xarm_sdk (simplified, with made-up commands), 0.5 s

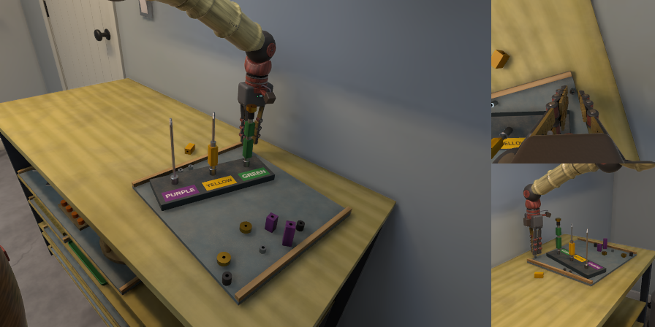R 838 -166 57, 0 1 -100, 87 -50 0, 23. Base. Camera 107 -547 496, 74 40 -54, 51 -85 8
arm.set_servo_cartesian([837.5, -165.7, 57.0, -179.9, -0.3, 60.2])
arm.set_gripper_position(145)
base.move(0.0, 0.0, 0.0)

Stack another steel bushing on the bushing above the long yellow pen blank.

arm.set_servo_cartesian([836.9, -165.5, 32.2, -180.4, -0.1, 60.2])
arm.set_gripper_position(55)
base.move(0.1, 0.0, 0.0)
